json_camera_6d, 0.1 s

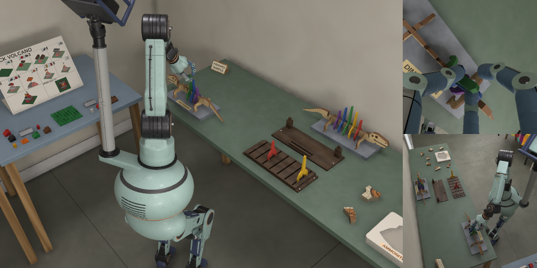R -57 -287 2141, 48 44 76, 83 6 -56, 19, tips 0 -16 146, 17 9 147, -13 10 146. Base. Camera 1282, -5 -77 -64
{"arm": {"position": [-0.057, -0.287, 2.141], "rotation": [0.296, -0.895, 0.334, 0.826, 0.065, -0.559], "gripper": 0.019, "thumb": [0.000, -0.016, 0.146], "index": [0.017, 0.009, 0.147], "middle": [-0.013, 0.010, 0.146]}, "base": [0.000, 0.000, 0.000]}

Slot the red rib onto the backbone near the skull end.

{"arm": {"position": [-0.057, -0.287, 2.141], "rotation": [0.296, -0.895, 0.333, 0.826, 0.065, -0.559], "gripper": 0.019, "thumb": [0.000, -0.017, 0.146], "index": [0.016, 0.009, 0.147], "middle": [-0.015, 0.009, 0.147]}, "base": [0.000, 0.000, 0.000]}
